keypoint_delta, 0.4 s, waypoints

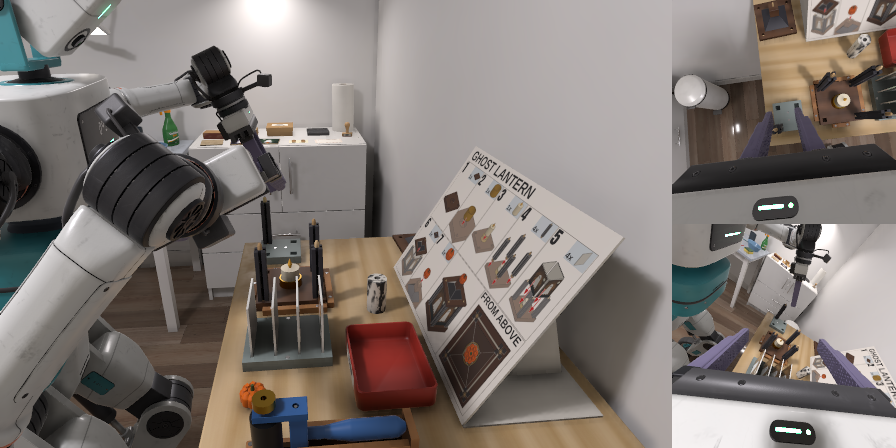R -138 202 525, -3 40 92, 89 -41 21, 128. L -137 295 913, 40 91 3, 10 -1 -100, 40. Camera 469, 0 40 92, 100 0 0

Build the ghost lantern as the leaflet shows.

R500500500500501500500501500 L481515521499501500498500500
